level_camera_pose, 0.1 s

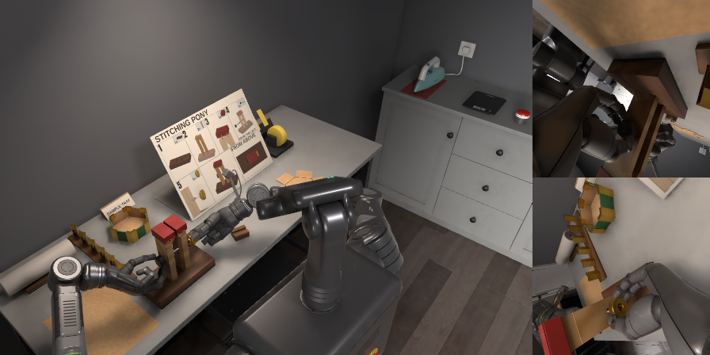R -203 896 872, -64 1 -77, -48 78 40, 23, tips 15 26 124, 24 63 125, 6 66 126, -10 43 56, -22 42 51. L -284 894 776, 64 0 77, -59 -64 50, 25, tips 15 -27 124, 24 -67 125, 6 -68 125, -10 -40 64, -21 -39 58. Base. Camera 1000, 0 61 79, 100 0 0
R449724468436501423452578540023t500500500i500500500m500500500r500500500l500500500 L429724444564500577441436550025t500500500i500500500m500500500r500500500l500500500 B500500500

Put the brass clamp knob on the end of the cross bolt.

R449724468436501423452578540009t503523493i498488496m500488495l501499501 L430724445564500577441436550010t501493498i499504499m500503499r500500497l501500498
